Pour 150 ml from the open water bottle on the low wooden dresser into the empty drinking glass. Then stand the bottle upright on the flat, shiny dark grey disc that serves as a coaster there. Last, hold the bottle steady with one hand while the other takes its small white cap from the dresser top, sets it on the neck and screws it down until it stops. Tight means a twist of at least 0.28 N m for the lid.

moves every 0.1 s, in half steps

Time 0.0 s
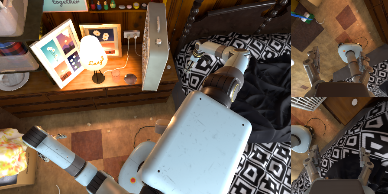C564 R611770446500600500554500584104e630666385 L414739290500600500555500584104e476707248

hold
E500490
E501465
E502432
R500500500 E503403
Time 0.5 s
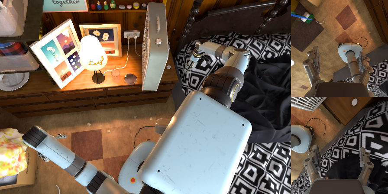C564 R611770446500600500554500584104e630666385 L414739290500600500555500584104e476707248

E503390
E503399
E502427
hold
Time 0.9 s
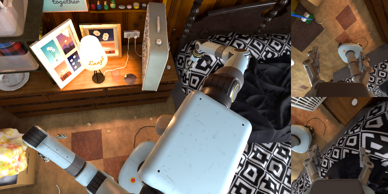C564 R611770446500600500554500584104e630666385 L414739290500600500555500584104e476707248

hold
hold
hold
hold
hold
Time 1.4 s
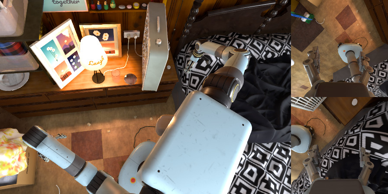C564 R611770446500600500554500584104e630666385 L414739290500600500555500584104e476707248

R496494506504504500484
R491490516508506500500
R483484533516512499500
R476478547522518501500
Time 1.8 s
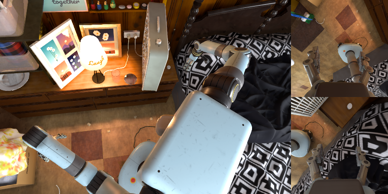C564 R609768451500600507559494580088e630664386 L414739290500600500555500584104e476707248

R470470557528522503500
R467466561530524505500
R467464563532526505500
R469462563532526507500
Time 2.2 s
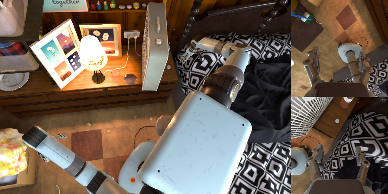C564 R602762463501596528573481566088e630661388 L414739290500600500555500584104e476707248

R471460561532524509500
R473460559532522509500
R472458557532522511500
R474456557533522513500
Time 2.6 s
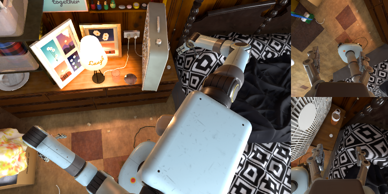C564 R596753476500588548583473548088e629660389 L414739290500600500555500584104e476707248

R474454557535520515500
R476454555535520517500
R478452553533520517500
R480450551533520517500
